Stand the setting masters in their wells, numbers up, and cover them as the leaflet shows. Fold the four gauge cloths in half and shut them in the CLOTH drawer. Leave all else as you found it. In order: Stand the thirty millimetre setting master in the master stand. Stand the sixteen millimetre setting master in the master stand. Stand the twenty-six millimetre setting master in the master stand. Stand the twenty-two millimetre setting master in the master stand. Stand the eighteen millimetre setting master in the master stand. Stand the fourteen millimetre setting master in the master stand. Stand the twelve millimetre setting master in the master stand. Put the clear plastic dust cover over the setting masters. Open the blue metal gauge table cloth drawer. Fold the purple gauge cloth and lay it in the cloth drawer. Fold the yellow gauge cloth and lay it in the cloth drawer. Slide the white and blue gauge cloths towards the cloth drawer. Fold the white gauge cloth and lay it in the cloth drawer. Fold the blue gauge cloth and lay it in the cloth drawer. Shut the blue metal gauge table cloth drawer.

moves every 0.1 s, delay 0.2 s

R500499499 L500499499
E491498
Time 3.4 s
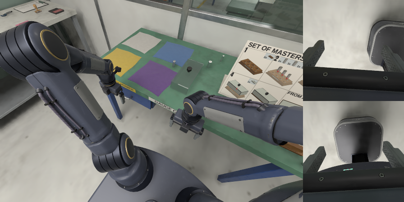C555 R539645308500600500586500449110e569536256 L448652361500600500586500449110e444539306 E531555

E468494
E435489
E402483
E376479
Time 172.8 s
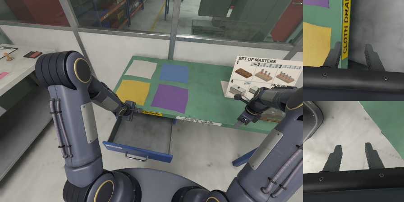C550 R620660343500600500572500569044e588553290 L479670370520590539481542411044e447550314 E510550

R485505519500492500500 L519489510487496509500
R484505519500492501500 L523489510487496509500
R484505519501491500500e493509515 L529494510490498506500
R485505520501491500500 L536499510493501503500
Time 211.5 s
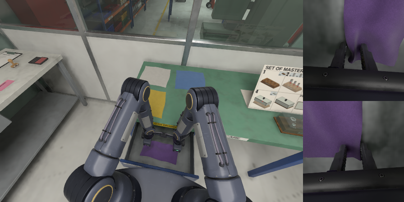C550 R543723330500600500519500598026e545586322 L496723339499600500481500402026e486587334 E510550

R500473496 L499474496500500500500
R499471496 L499472496
R499472497 L499472496
R499474497 L499473496
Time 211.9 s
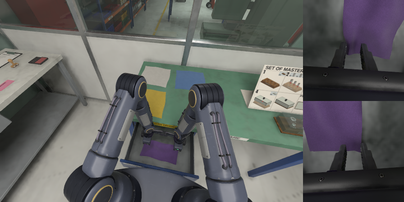C550 R543714329500600501520499598026e547576318 L496714338500600500481500402026e482577332 E510550

R499477497 L500476497
R500482497 L500482498
R500487498 L500487498
R500493499 L500494498
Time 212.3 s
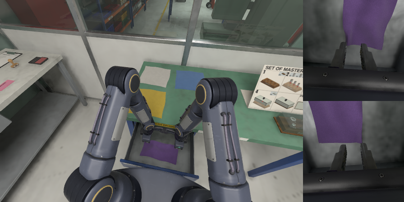C550 R542703328500600501519499598026e549567313 L496703337500600500481500402026e476569328 E510550

hold
hold
hold
R499491500499500500520 L498490501500500500520
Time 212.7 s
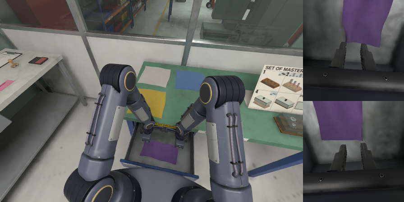C550 R542701328500600501519499598026e550566312 L496701336500600500481500402026e475567328 E510550

R497481501e504486489 L497480502
R495470503e505479483 L495470503
R494464504e507475479 L494465504
R494463506e508477478 L494463506
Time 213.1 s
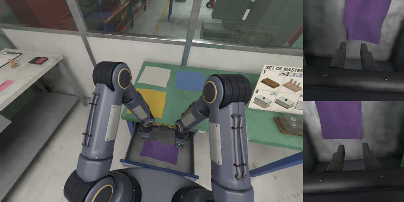C550 R541692329500600500519500598046e551560308 L494692338500600500481500402030e469562325 E510550

R493466508 L493466508
R492472514500499500500 L492471513
R491478520 L491477519
R490486526 L490486526500499500500
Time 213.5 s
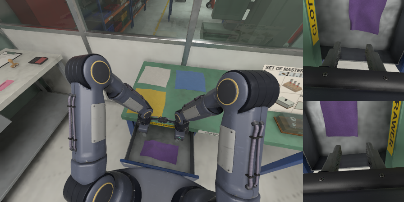C550 R538678334500600500519500598046e554551300 L491678343500600500481500402046e456554319 E510550

R489491531 L489491532
R488495535 L488495535
R488496536 L488496535
R488497536 L488497535
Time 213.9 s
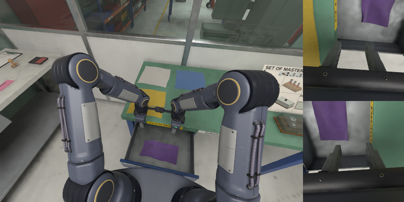C550 R534675346500600500519500598046e554554302 L487674355500600500481500402046e450556321 E510550

R488497537 L488496536
R488497537500499500500 L488496536
R489496535 L488496535501499500500
R489496536 L488497535
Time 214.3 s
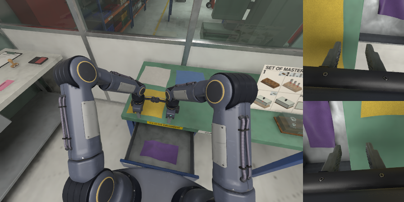C550 R528673364501600499518501598046e551562309 L481673372500600500482500402046e446561325 E510550

R488496537 L488496536
R488497536 L489496536
R488497536501499501500 L488496536
R489499536 L489499535500499501500
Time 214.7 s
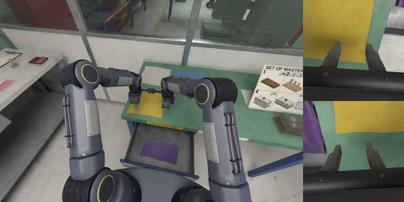C550 R523672378501600499518501598046e547572316 L476672386500600500482500402046e445568330 E510550

R491502533 L490502532
R493510526 L493510526
R495516519 L495516519
R497517512 L497517512
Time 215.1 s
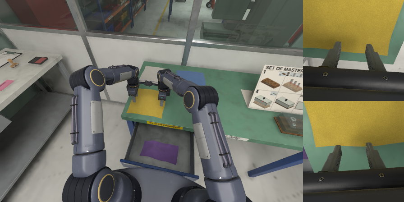C550 R518675393500600499517501599046e542588322 L472675402500600499483499401046e446578336 E510550

R499513508 L498512508
R500507504 L500507503
hold
hold
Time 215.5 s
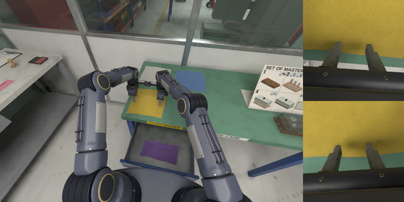C550 R518680397500600499517501599046e540598325 L471680405500600500483500401046e447585339 E510550

hold
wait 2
R501499498
L501498499
R501499498
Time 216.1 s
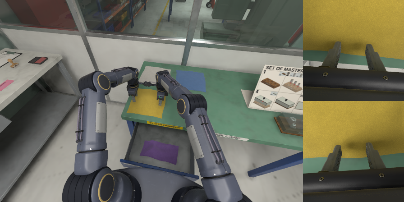C550 R518680397500600500517500599046e540598325 L471680405500600500483500401046e447585339 E510550

hold
R501499498
hold
R502495495500500500487 L501495496500500499487
R504488490 L501488491
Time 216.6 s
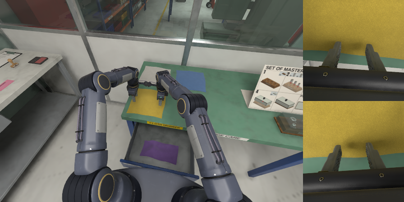C550 R518680397500600500517500599046e540598325 L471679405500600500483500401046e447585339 E510550

R507482483501500499500 L502483483
R509481474 L506482475
R510487467500501500500 L509487468501501500500
R512494462 L512495463
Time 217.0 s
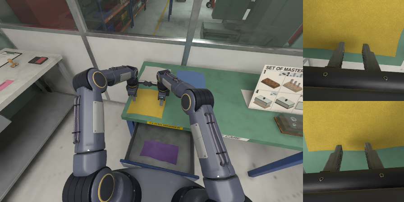C550 R520674390501600500517499599033e543584321 L472674399501600500483500401033e445577335 E510550

R513500461e509468484 L513501462
R513502461 L513502462
R513502461 L512502462
R513501461 L513501462499501500500
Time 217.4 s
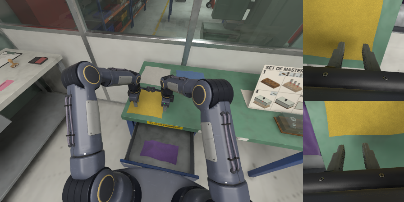C550 R526674372500600501518499598033e548569314 L478674381501600501482501402033e445566329 E510550

R513501460 L513501461
R513501460500501500500 L513501461
R513501461 L513502461
R513502460 L514502460
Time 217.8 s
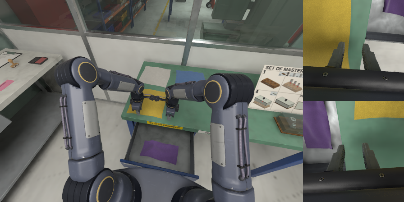C550 R532674356500600501519499598033e552559307 L483674365500600500482500402033e447560324 E510550

R513502460 L513501461500501500500
R513501461499501500500 L512501462
R513503462 L513503463
R511505466 L512506466
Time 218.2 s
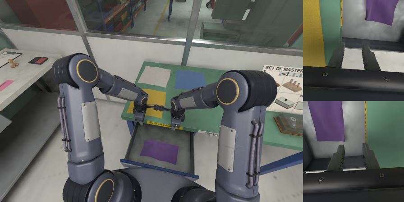C550 R537675341500600500519500598033e555552300 L488675350501600500481501402033e451554319 E510550

R510511471 L510512472
R508519480 L508519480
R506528489 L506527489
R504534498 L504534498500501500500
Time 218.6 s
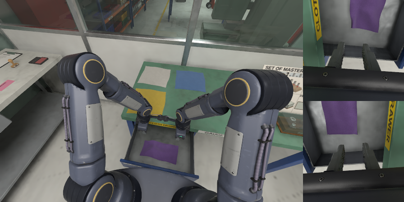C550 R541682329500600500519500598033e556551299 L493682338500600500481500402033e459554319 E510550

R502538502 L502538503
R502539503 L502539503
R502538503 L502538502
R502539502 L502539501
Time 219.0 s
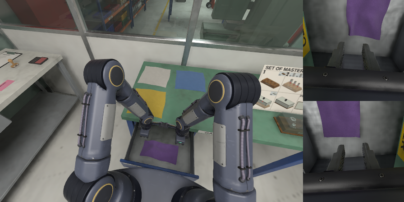C550 R542697329500600500519500598033e552563310 L494697339500600500480500402033e469565327 E510550

R501538501 L501537502
R500535500 L500534501
R500528500 L500528499
R500520499 L500521499
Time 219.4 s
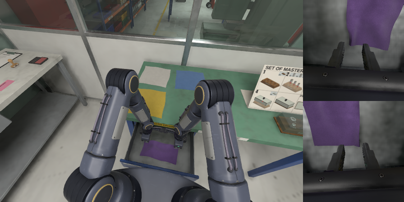C550 R542713330500600499520501598033e548577319 L494713340500600500480500402033e478578333 E510550

R500512499 L500513499
R500505499
L500500500
hold
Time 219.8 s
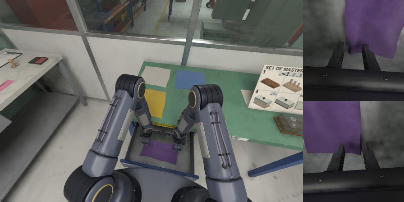C550 R542719330500600500519500598033e547583322 L494720340500600500480500402033e482584335 E510550

hold
hold
hold
R499499500
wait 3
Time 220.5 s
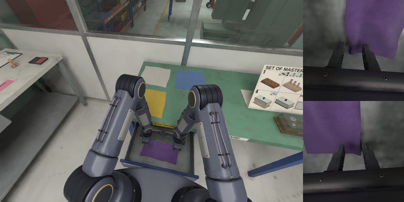C550 R542719330500600500519500598033e547583322 L494720340500600500480500402033e482584335 E510550

R500504500 L499504499
R500508500 L499508499
R500510499 L500509499
R500508499 L500507499
R500505499 L500505499
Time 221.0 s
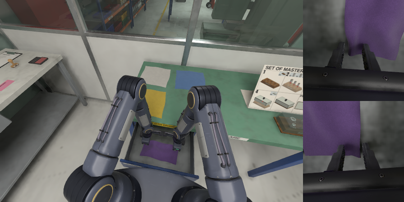C550 R542722330500600500519500598033e546586323 L494722340500600500480500402033e483586335 E510550

R500503499 L500504499
R500502500
hold
hold
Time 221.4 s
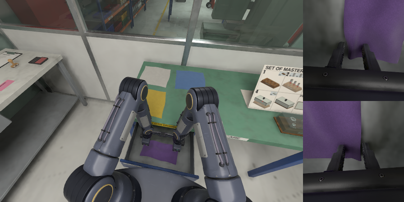C550 R542724330500600500519500598033e546588323 L494724340500600500480500402033e484588336 E510550

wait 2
L500500500
R500500499
R500501499 L500500499
R500501499
R500501499 L500501499
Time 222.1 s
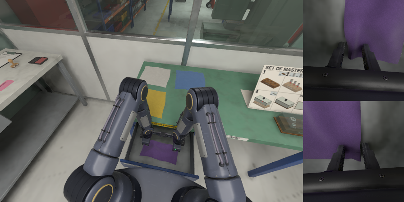C550 R542724330500600500519500598033e546588323 L494724340500600500480500402033e484588336 E510550

hold
hold
hold
hold
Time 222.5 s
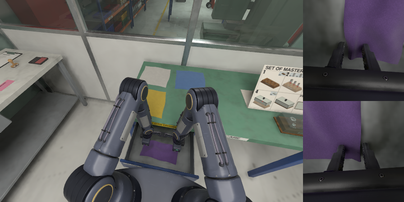C550 R542725330500600500519500598033e546588323 L494725340500600500480500402033e484588336 E510550

R500501499501500500493 L499499498500500500493
R499501498 L499500497
R499501496 L499500497
R500500496500500500493 L500500497500500500504
R500501496500500500493 L500500497500500500493
R500501496500500500493 L500500496
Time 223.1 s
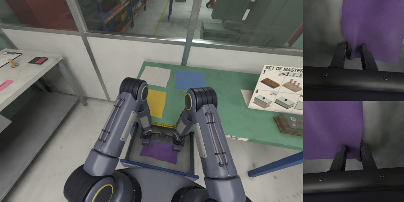C550 R542725330500600500519500598022e545588323 L494725339500600500480500402026e485588336 E510550

R499501495500500500493 L499500496
R499501495500500500494 L499500496500500500504
R500501495500500500495 L500500496500500500493
R500500496500500500497 L500500496
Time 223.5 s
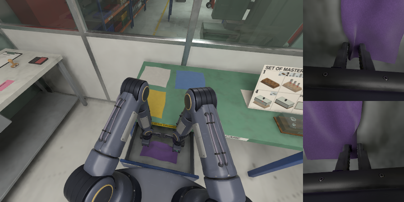C550 R542725329500600500520500598010e544588323 L494725338500600500480500402019e486588335 E510550

R500501497500500500497
R500501498 L500501499500500500495
R500501498500500500497 L500501499
L500500499500500500497
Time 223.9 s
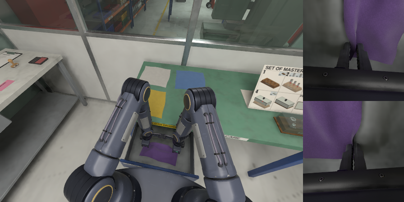C550 R542725328500600500520500598003e544588323 L494725337500600500480500402007e487588335 E510550

hold
R500501498500500500504 L499500499501500500497
hold
hold
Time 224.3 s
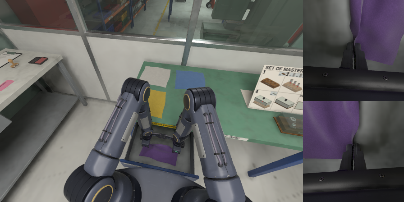C550 R542725328500600501520499598002e544588323 L494725337500600500480500402002e487588334 E510550

L500500500500500500504
hold
hold
R501496497499500500490 L499496498500499500490
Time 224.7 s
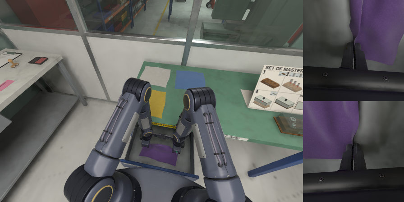C550 R542725328500600501520499598002e543588323 L494725337500600500480500402002e487588335 E510550

R501492494 L498491496
R501487493 L498486493
R500483492 L498483492
R499481491 L499482491
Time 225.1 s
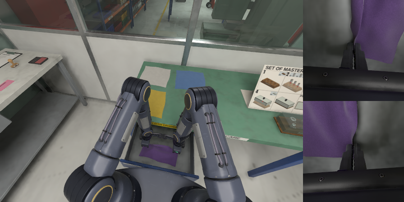C550 R542722326500600500520500598002e544585322 L493722336500600500481500402002e487585333 E510550

R498482492 L499482491
R498482492 L499482491
R499482491 L498482491
R499483490 L498483490
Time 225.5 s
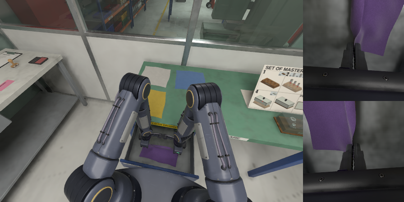C550 R541714323500600500520500598002e544577318 L493714332500600500481500402002e486577330 E510550

R498483489 L499483489
R498484489 L498484488
R498485488 L498485488
R498485486 L498485487
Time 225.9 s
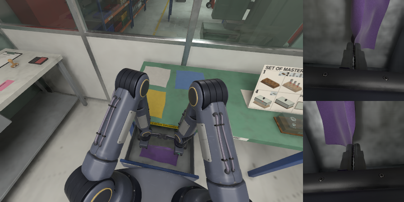C550 R541707319500600500520500598002e543570314 L492707329500600500481500402002e486570326 E510550

R498486486500499500500 L498486486
R498486486 L498486485
R498486486 L498486486
R497486485 L497486485
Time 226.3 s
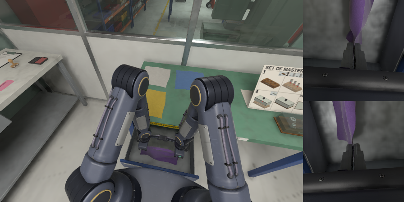C550 R540700313500600500519500598002e542564310 L491700322500600500481500402002e486564321 E510550

R497487485 L497487485
R498488487 L498488486
R498489488 L499489489
R498491490 L499491491
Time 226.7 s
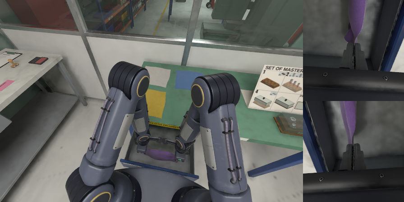C550 R539695307500600500519500598002e541558304 L490695317500600500481500402002e486558315 E510550

R499493493 L498493493
R500496497
R500499498 L500499498
hold
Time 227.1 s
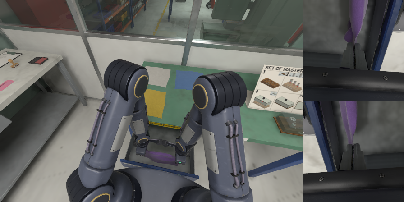C550 R539692305500600500519500598002e540555302 L490692314500600500481500402002e485555313 E510550

hold
hold
hold
hold
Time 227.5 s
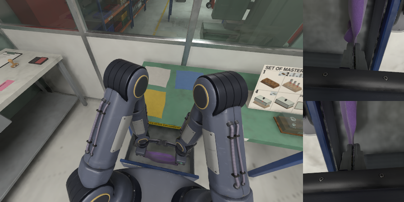C550 R539692304500600500519500598002e540555302 L490692314500600500481500402002e485555313 E510550

hold
hold
hold
hold
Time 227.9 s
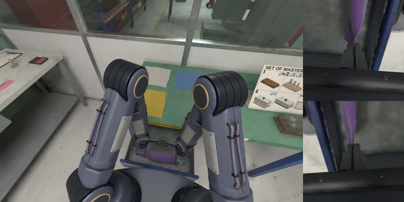C550 R539692304500600500519500598002e540555302 L490692314500600500481500402002e485555313 E510550

hold
hold
hold
hold
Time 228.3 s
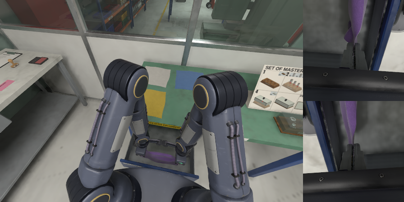C550 R539692304500600500519500598002e540555302 L490692314500600500481500402002e485555313 E510550

hold
hold
hold
R501499505 L501499505
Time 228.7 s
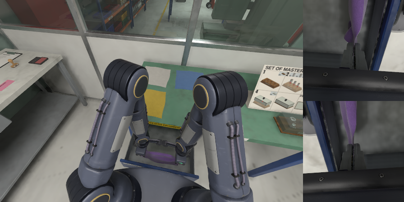C550 R539692304500600500519500598002e540555302 L490692314500600500481500402002e485555313 E510550

R503499511 L502499512501500500500
R504499518 L503499518
R504499522 L504499521
R504498524 L504499524
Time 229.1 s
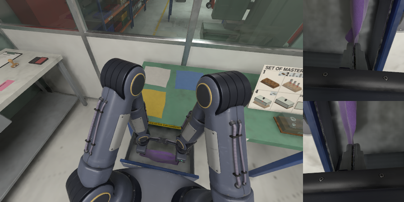C550 R540692309500600500519500598002e544555303 L491692319500600500481500402002e482556315 E510550

R505498523 L504499524
R505499523 L505498523
R505499524 L505498524
R505499524 L505499524
